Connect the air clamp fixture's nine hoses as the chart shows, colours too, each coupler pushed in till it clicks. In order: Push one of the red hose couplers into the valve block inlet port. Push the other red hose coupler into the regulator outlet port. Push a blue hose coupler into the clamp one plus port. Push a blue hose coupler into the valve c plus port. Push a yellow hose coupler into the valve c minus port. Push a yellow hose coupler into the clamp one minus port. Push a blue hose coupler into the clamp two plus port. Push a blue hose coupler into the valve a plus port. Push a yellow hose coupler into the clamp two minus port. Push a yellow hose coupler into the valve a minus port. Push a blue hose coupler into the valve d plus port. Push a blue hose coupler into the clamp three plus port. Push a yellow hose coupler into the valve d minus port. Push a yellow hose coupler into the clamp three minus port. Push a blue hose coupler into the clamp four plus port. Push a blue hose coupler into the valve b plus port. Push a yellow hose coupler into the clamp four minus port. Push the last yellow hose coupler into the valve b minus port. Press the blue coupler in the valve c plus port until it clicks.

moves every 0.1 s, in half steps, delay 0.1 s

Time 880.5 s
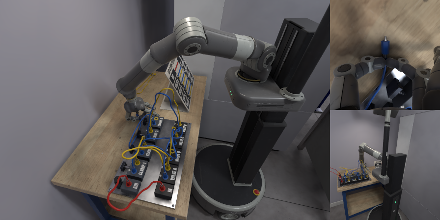C540 R456683447509598517592486537000t500489658i530610668m500511661r470609669e520550408

R500488500i500492505r500493504
R500478500t500515490i500492504m500476483r500493504
R500470500t500511492i500493503m500480487r500493504
R500464500t500508494i500495502m500485491
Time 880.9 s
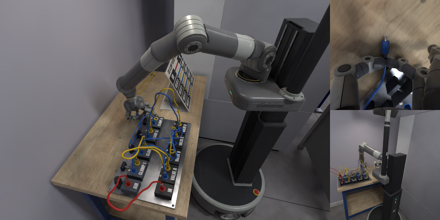C540 R456680447508598517592486537000t500489658i530600674m500511661r470600674e521548408

R500464500i500496502r500498501
R500472500i500497501r500501499
R501482502
Rr500501499
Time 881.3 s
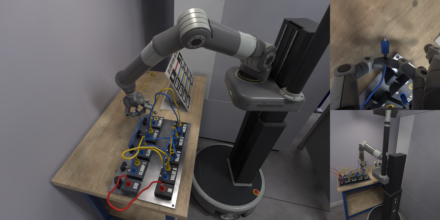C540 R457673447508598517592486537000t500489658i530594677m500511661r470596676e523543408

R500498500i500501499r500499500
Rr500498501
Rr500498501
hold
R500486500
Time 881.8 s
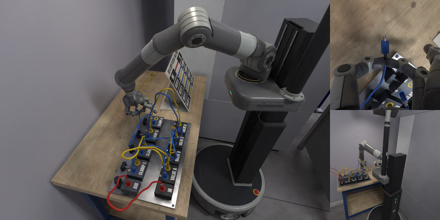C540 R456672447508598517592486537000t500489658i530594676m500511661r470596676e523543408

R499466498500502500500
R499446490499512498500
R495434479499522498500
R490432470499534498500t500510494m500483490
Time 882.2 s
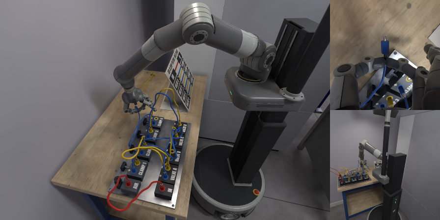C540 R456665446509598516593486533000t500489658i530594676m500511661r470595676e525539407

R488434460497546497500t500512493m500481488
R488434458497552497500t500513491m500478485
R487434456497552497500t500515490m500476483
R488436453497552497500t500517489m500473481
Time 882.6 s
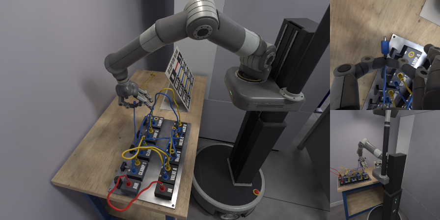C540 R454650438514598511599485502000t500489658i530594676m500511661r470595676e528535407

R487436456497552497500t500518487m500472479
R487436456497554497500
R487434456495554498500
R490436453493552498500
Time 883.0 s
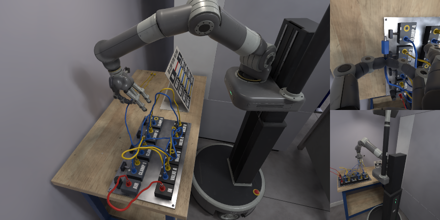C540 R451636427518598502591484463000t500489658i530594676m500510661r470595676e529532408

R493440449492550501500
R501450441489548506500
R512462430485546512500
R523472418481544519500
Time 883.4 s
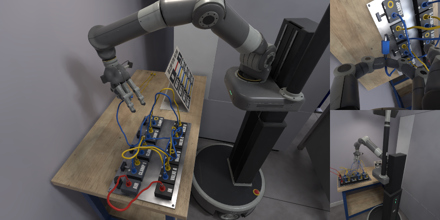C540 R450624417516598492574482435000t500489659i530594676m500510661r470595676e533527408

R528478410481540525500
R531482405482540527500t500518487
R533484404483540529500
R534486408485538531500e602446484
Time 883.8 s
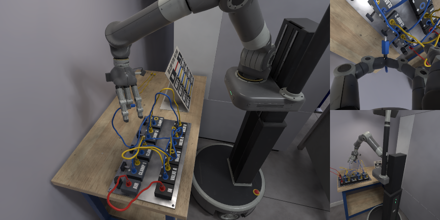C540 R455618395492596475548482414000t500489659i530594676m500510660r470595676e551513403

R535486410490536531500e601454486
R543488417492532532500
R556492430494526532500
R557496451495518527500m500473480
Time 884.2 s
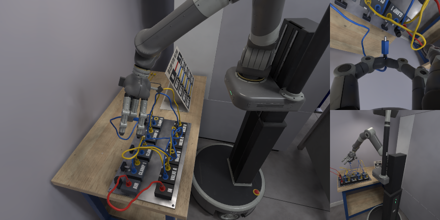C540 R461615378466590472529482406000t500489659i530594676m500509660r470595676e573503399

R540498476498508518500
R524500490501502510500
R520502491501500508500t500517488m500474482r500499500
R523502492501500508500t500516489i500499501m500476484e517492511
